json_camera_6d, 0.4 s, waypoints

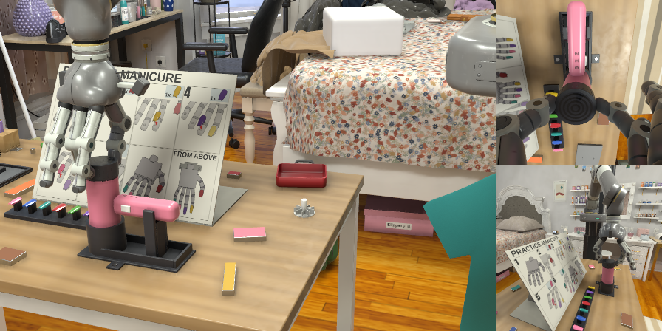R -255 -7 1142, 0 95 32, -41 29 -86, 51, tips 0 -43 176, 30 96 176, 0 31 178, -30 100 175. Base. Camera 558, -2 -94 -35
{"arm": {"position": [-0.255, -0.007, 1.142], "rotation": [0.913, 0.127, -0.388, -0.408, 0.293, -0.865], "gripper": 0.051, "thumb": [0.000, -0.043, 0.176], "index": [0.030, 0.096, 0.176], "middle": [0.000, 0.031, 0.178], "ring": [-0.030, 0.100, 0.175]}, "base": [0.000, 0.000, 0.000]}

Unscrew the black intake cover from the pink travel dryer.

{"arm": {"position": [-0.256, -0.011, 1.149], "rotation": [0.928, -0.136, 0.348, 0.373, 0.307, -0.875], "gripper": 0.036, "thumb": [0.000, -0.019, 0.169], "index": [0.030, 0.095, 0.176], "middle": [0.000, -0.009, 0.162], "ring": [-0.030, 0.099, 0.175]}, "base": [0.000, 0.000, -0.001]}
